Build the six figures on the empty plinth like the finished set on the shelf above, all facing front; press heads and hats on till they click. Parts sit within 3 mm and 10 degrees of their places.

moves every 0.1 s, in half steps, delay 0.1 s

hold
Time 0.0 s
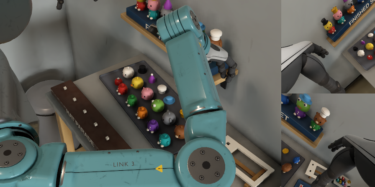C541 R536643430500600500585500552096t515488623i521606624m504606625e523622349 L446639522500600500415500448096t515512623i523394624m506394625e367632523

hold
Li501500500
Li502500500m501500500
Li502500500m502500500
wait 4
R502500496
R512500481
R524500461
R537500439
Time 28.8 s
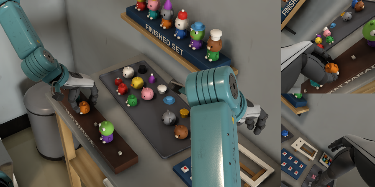C541 R545643386500600500581500559096t515488623i521606624m504606625e518625305 L454692460500600500424500435026t514476624i524435626m507434625e390613493

L500512500
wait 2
L500504500500500500500
hold
Lt502489498i499506499m499504499
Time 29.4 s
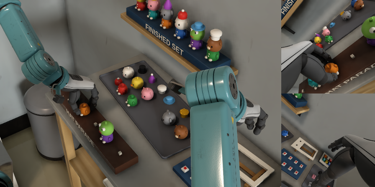C541 R545643386500600500581500559096t515488623i521606624m504606625e518625305 L455694460500600500424500435026t514476624i524436626m506434625e391614493

Lt501496500i500502500m500501500
L500502500t500501500i500499500m500499500
Lt500501500i500499500
L500500500t500502500i500498500m500498500
Lt500502500i500497500m500497500
Lt500505500i500493500m500494500
Lt501505499i500490499m500492500
L500496500t501503500
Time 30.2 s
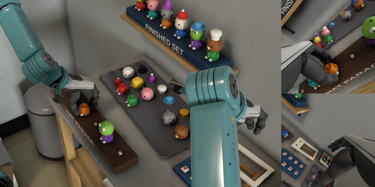C541 R545643386500600500581500559096t515488623i521606624m504606625e518625305 L455694460500600500424500435035t514480625i524431626m506430625e391614493

L500476500
L503456500500506500500i500499500
L522448508500524500500
L545452516500546500500
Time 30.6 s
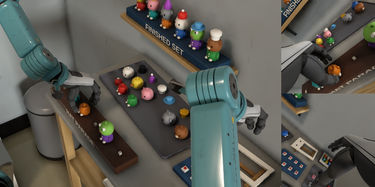C541 R545643386500600500581500559096t515488623i521606624m504606625e518625305 L455689460500600500423500436045t515483624i524423625m506424625e389612493

L568472526500564500500
L579494533498572501500
L574508533500568500500e514504499
L563514529499560498500
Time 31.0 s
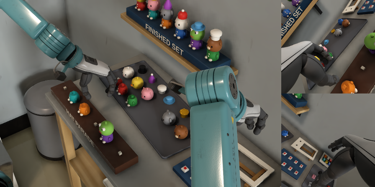C541 R545643386500600500581500559096t515488623i521606624m504606625e518625305 L468683465499600500403499474045t515483624i524423625m506424625e385607493

L557520527499556498500
L555520531502550499500e545520493
L553526532502546499500e537558499
L548528529500538497500e528576501
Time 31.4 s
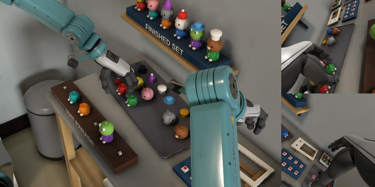C541 R545643386500600500581500559096t515488623i521606624m504606625e518625305 L481686472499600500401499515045t515483624i524423625m506424625e393609492

L537528525499522498500e528562496
L526518518e521534494
L512508509502502499500
hold
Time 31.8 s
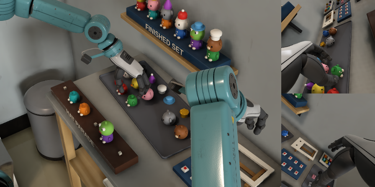C541 R545643386500600500581500559096t515488623i521606624m504606625e518625305 L489692477500600499405500532045t515483624i524423625m506424625e399621491

hold
hold
hold
L500520500t500496500i500503500m500502500
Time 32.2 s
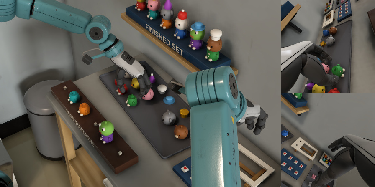C541 R545643386500600500581500559096t515488623i521606624m504606625e518625305 L489692477500600500405500532045t515483624i524423625m506424625e399622491

L500540500t500494500i500505500m500504500
L500540500m500504500
L500526500t500495500i500505500m500504500
Lt500496500i500505500m500504500
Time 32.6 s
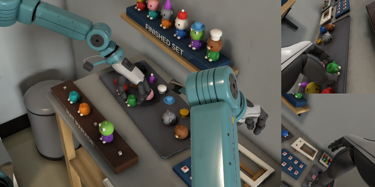C541 R545643386500600500581500559096t515488623i521606624m504606625e518625305 L489698477500600500405500532035t515478625i524428625m506428625e400625491

L500504500t500496500m500504500
Lt500495500i500505500m500504500
Lt500500499i499500500m500504501
Lt500497499i499501500m500501500
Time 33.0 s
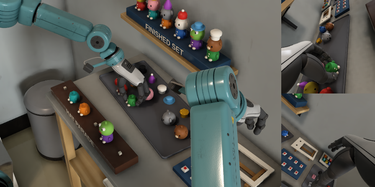C541 R545643386500600500581500559096t515488623i521606624m504606625e518625305 L489699477500600500405500532028t515475625i524432626m506432625e400626491

Lt501491498i499503499m500502499
Lt501486497i500506499m500504498
L499496496t501486497i500506498m500505498
L499478483i499507498m500506498
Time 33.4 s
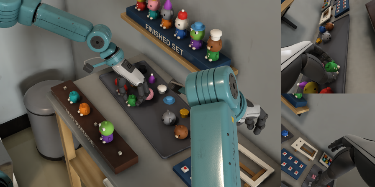C541 R545643386500600500581500559096t515488623i521606624m504606625e518625305 L489699477500600500405500532027t515474624i524432625m506432625e400626491

L497458467500498500500
L493444442500494500500e500442500
L491442421500492500500
L491446411500490500500
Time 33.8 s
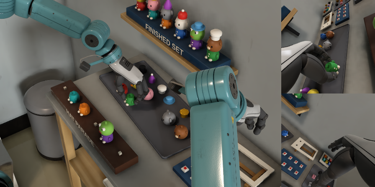C541 R545643386500600500581500559096t515488623i521606624m504606625e518625305 L489692470500600500405500530026t515474624i524432625m506432625e400619491

L490452406498488501500
L491458403498488501500
L489464402498488501500
L490472399498488501500
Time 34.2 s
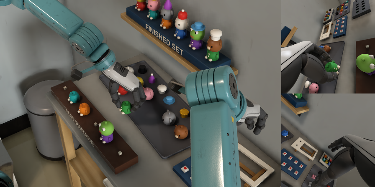C541 R545643386500600500581500559096t515488623i521606624m504606625e518625305 L486680447500600500402500522026t515474624i524432625m506432625e403608488

L490482399500488500500
L489502402500490500500e554496468
L491522411497492500500
L493536439
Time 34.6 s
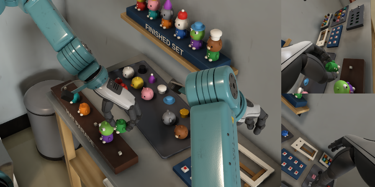C541 R545643386500600500581500559096t515488623i521606624m504606625e518625305 L484678426500600501401500515026t515473624i524432625m506433625e412605483

L497542470
L498528491
L500510497
L500502500
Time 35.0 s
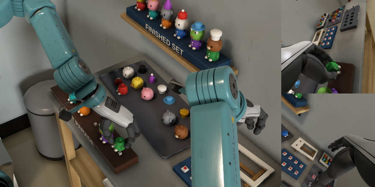C541 R545643386500600500581500559096t515488623i521606624m504606625e518625305 L483685420500600500401500513026t515473624i524432625m506434625e419611480

hold
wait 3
L501500502
hold
hold
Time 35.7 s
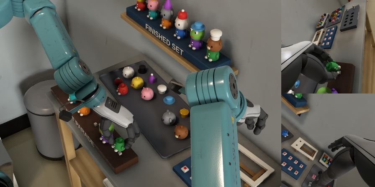C541 R545643386500600500581500559096t515488623i521606624m504606625e518625305 L483685420500600500401500513026t515473624i524432625m506434625e419611480

hold
L497514502499494493500
L494526505497490487500
L495530504497492490500
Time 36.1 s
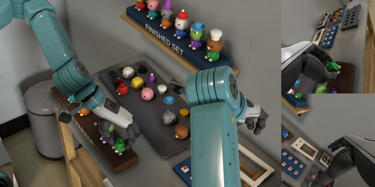C541 R545643386500600500581500559096t515488623i521606624m504606625e518625305 L483687420503600499401503511026t515473624i524432625m506434625e418613480

L498528501e501522502
L500524500
L502520499
L500512500
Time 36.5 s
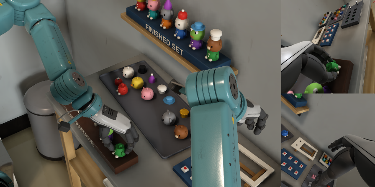C541 R545643386500600500581500559096t515488623i521606624m504606625e518625305 L483693421507600498401507508025t515473624i524432625m506434625e418619481

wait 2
Lt501490498i499505499m500503499
L500502500t500497500i500502500m500501500
Lt500501500i500499500m500499500
L500502500t500501500i500499500m500499500
Lt500501500i500498500m500498500
Lt500502500i500497500m500497500
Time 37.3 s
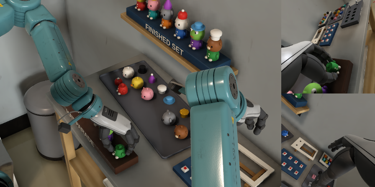C541 R545643386500600500581500559096t515488623i521606624m504606625e518625305 L483693421507600498401507508029t515476625i524431625m506432625e418620481

L500500500t500506500i500494500m500494500
L500494500t500507500i500494500m500493501
L495470496
L489442493502502499500
L490416487506504498500m500499500e495432494
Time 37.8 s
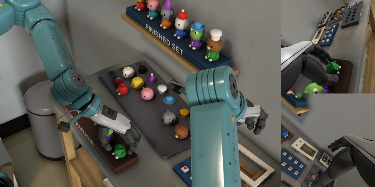C541 R545643386500600500581500559096t515488623i521606624m504606625e518625305 L483691420507600498401507508042t515482625i524424625m506425625e418618481

L497408487509508498500m500499500e496420488
L538436506512516496500e504440482
L582474530515520493500
L604504546518520491500
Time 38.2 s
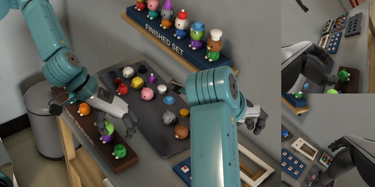C541 R545643386500600500581500559096t515488623i521606624m504606625e518625305 L484674419509600504402508515044t515483625i524424625m506424625e417605479

L607520549518522491500
L603528551518522491500e539520472
L602534552519522488500e539522469
L599540552517522486500e537542473
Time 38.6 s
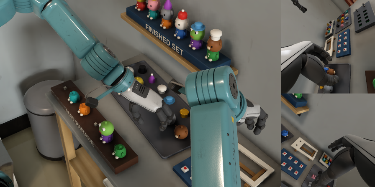C541 R545643386500600500581500559096t515488623i521606624m504606625e518625305 L507677430516598515406511532044t515483625i524424625m506424626e424606474

L597544553517522486500e538560473
L590548554514518489500e535568470
L582546550510512490500e536570465
L564538539505506494500
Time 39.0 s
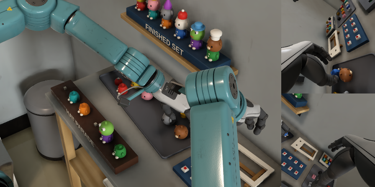C541 R545643386500600500581500559096t515488623i521606624m504606625e518625305 L528685441527594523413514547044t515483625i524424625m506424626e432616467

L545532531
L524520517
hold
hold
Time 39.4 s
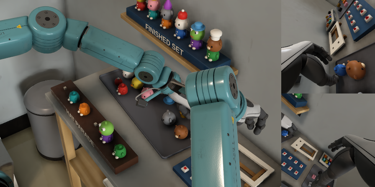C541 R545643386500600500581500559096t515488623i521606624m504606625e518625305 L538692448530592524415515550044t515483625i524424625m506424626e437628461

hold
L501522502t500494500i500505500m500505500
L501540502
L500540500500502500500t500494500i500505500m500505500
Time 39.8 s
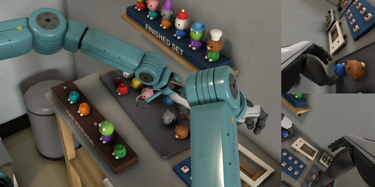C541 R545643386500600500581500559096t515488623i521606624m504606625e518625305 L538693448530592524415515550042t515482625i524425625m506425626e437629461

L500526500t500495500i500505500m500506500
L500514500t500495500i500505500m500505500
Lt500495500i500505500m500506500
Lt500499500i500501500m500501500
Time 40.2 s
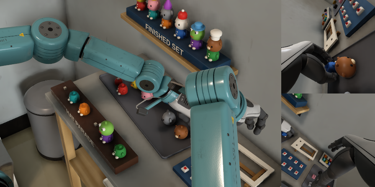C541 R545643386500600500581500559096t515488623i521606624m504606625e518625305 L538699448531592524415515551029t515475625i524431625m506432626e437634459

Lt501494498i499502499m500502498
Lt501489497i499504499m500504498
Lt502486496i499507498m500506497
hold
L499496498m500507498
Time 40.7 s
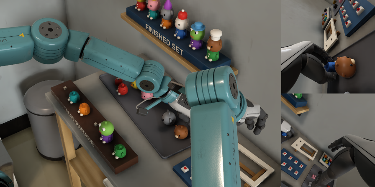C541 R545643386500600500581500559096t515488623i521606624m504606625e518625305 L538699448531592524415515551026t515474624i524432625m507433625e437634459

L496472498500502500500
L488446501500508500500t501487497e485458527
L458434502500526500500
L426436502500546500500
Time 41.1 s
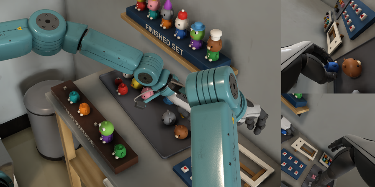C541 R545643386500600500581500559096t515488623i521606624m504606625e518625305 L537694448531592523416515553026t515474624i524432625m507434625e436629462

L401446503500564500500
L388458503498576501500
L384472501498580501500
L383482503498582501500e444524536
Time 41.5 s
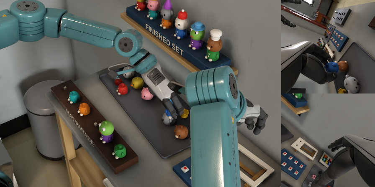C541 R545643386500600500581500559096t515488623i521606624m504606625e518625305 L515681448538592506452515586026t515474624i524432625m507434625e420630479

L383490503498582501500e458512525
L383496503498580501500
L383502503498580501500
L386508503498578501500
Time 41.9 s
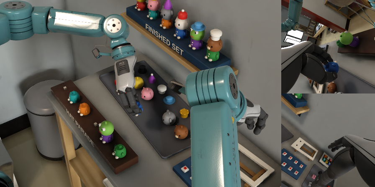C541 R545643386500600500581500559096t515488623i521606624m504606625e518625305 L490680448536592484508515599026t515474624i524432625m507434625e410634485

L393512502500564503500e471504512
L402518501500546503500e460504516
L422524500500526503500e460508516
L447528501500512503500e466510511
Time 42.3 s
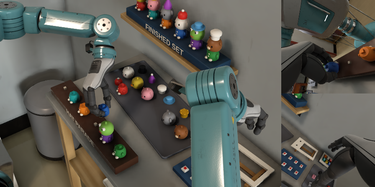C541 R545643386500600500581500559096t515488623i521606624m504606625e518625305 L468682447526592471547515587026t515474624i524432625m507434625e403636489

L474518500
hold
hold
hold
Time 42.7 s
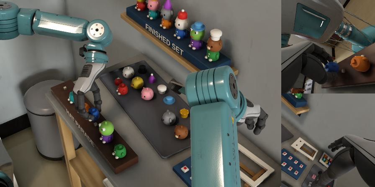C541 R545643386500600500581500559096t515488623i521606624m504606625e518625305 L463685447524592470549515586026t515474624i524432625m507434625e398637490

L503514500500502500500
L504528499
L504532499500502500500
L500528500
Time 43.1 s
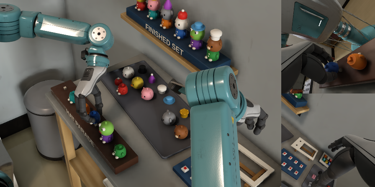C541 R545643386500600500581500559096t515488623i521606624m504606625e518625305 L464689447524592470550515585026t515474624i524432625m507434625e399639489

L500524500
L500520500
L500512500
hold
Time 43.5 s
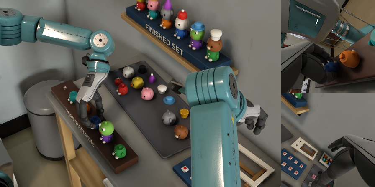C541 R545643386500600500581500559096t515488623i521606624m504606625e518625305 L464694447524592469550515585026t515474624i524432625m507434625e399641489

hold
Lt501490498i499505499m499504499
L500502500t500497500i500502500m500502500
Lt500501500i500499500m500499500
L500500500t500501500i500499500
Lt500502500i500498500m500498500
Lt500502500i500497500m500497500
Lt500505500i500494500m500493500
L500496500t501506500m500493500
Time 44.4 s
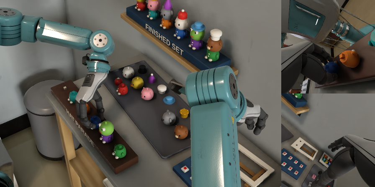C541 R545643386500600500581500559096t515488623i521606624m504606625e518625305 L464694447524592470550515585032t514477624i524430625m507431625e399641489

L500470500501494502500i500496500
L502444506504484502500
L509442528508458507500t500501500e466460519
L519456551510428513500e453460521
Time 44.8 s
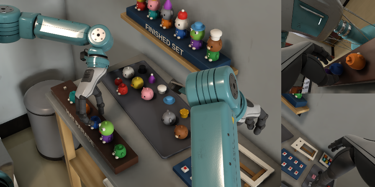C541 R545643386500600500581500559096t515488623i521606624m504606625e518625305 L464688448525593472545514588043t515482624i524424625m507424625e398639490

L526478563508414517500e451468518
L527496567506410518500
L529506569505410519500
L529514566502410519500
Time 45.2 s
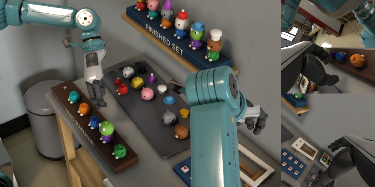C541 R545643386500600500581500559096t515488623i521606624m504606625e518625305 L469682461524597493487510599044t515483624i524424625m507424625e388632494

L530518568498408520500e485482504
L531520569495408519500e497480502
L531524572492412519500e506484501
L531528572489420516500e516492498
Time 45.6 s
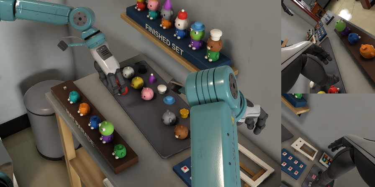C541 R545643386500600500581500559096t515488623i521606624m504606625e518625305 L475686476509600504427504569044t515483624i524424625m507424625e385628494

L529526563492446509500
L524522550498474504500
L514516527
L505506509500498500500
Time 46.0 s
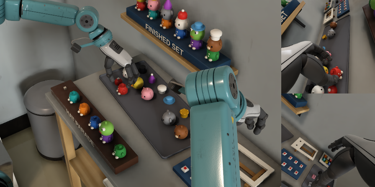C541 R545643386500600500581500559096t515488623i521606624m504606625e518625305 L480690488500600500406500535044t515483624i524424625m507424625e389628494

hold
hold
L500520500t500497500i499503500m500503500
L500540500t500495500i499505500m500505500
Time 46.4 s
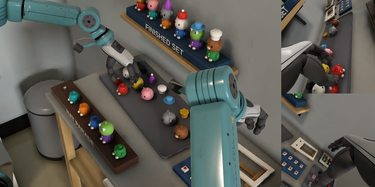C541 R545643386500600500581500559096t515488623i521606624m504606625e518625305 L481692491500600500405500533044t515483624i524424625m507424625e390629493

L500540500t500495500i500505500m500505500
L500526500t500495500i500505500m500505500
L500512500t500496500i500505500m500505500
Lt500496500i500505500m500505500
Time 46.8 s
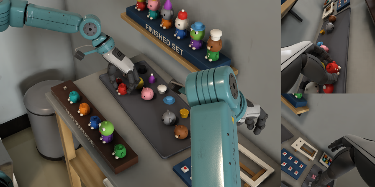C541 R545643386500600500581500559096t515488623i521606624m504606625e518625305 L481699491500600500405500533033t515477624i524430625m507430625e391633493

Lt500499500i500505500m500505500
Lt500497499i500501499m500501499
Lt500491498i499502499m500502498
Lt501486497i499504499m499504498
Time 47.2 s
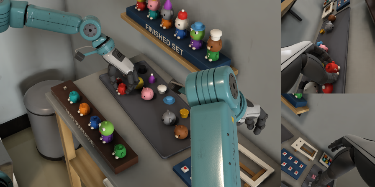C541 R545643386500600500581500559096t515488623i521606624m504606625e518625305 L481699491500600500405500533028t515477625i524434625m507433626e391633493

Lt501486497i499505499m499506498
L497498500i499507498m500507498
L485484494500498500500
L467470487500496500500
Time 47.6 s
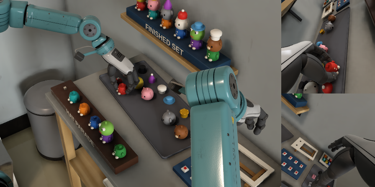C541 R545643386500600500581500559096t515488623i521606624m504606625e518625305 L481699491500600500405500533026t515474624i523433625m506433625e391633493

L445462485500492500500e437464514
L425462485500488500500
L416466487500486500500
L411472490500486500500
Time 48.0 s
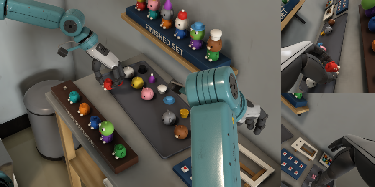C541 R545643386500600500581500559096t515488623i521606624m504606625e518625305 L468691488500600501403500526026t515474624i523433625m507433625e378626495

L409476495498486501500
L408480496498486501500
L412484498498486501500
L416488500498488501500
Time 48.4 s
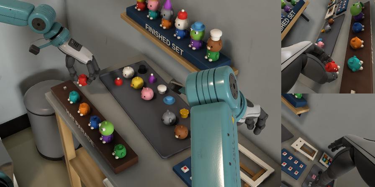C541 R545643386500600500581500559096t515488623i521606624m504606625e518625305 L448686486501600500401501515026t515474624i523433625m507433625e357624494

L433494502
L452500504
L475502504500500500500
hold
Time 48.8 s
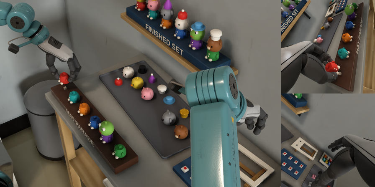C541 R545643386500600500581500559096t515488623i521606624m504606625e518625305 L435685487500600500401500511026t515474624i523433625m507433625e342624488

hold
hold
L500516503
L498530501
L500534500
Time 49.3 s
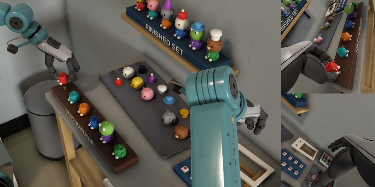C541 R545643386500600500581500559096t515488623i521606624m504606625e518625305 L435686487501600500401501511026t515474624i523433625m507433625e341624488

L500528500
L500524500
L500520500
L500512500
